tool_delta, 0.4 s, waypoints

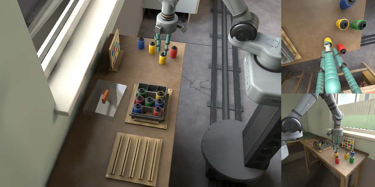R 133 945 1074, -1 100 0, -33 0 94, 34. Base. Camera 1046, 1 77 63, 100 -1 0

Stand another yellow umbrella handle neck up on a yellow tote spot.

R498503507499500500500 B500500500
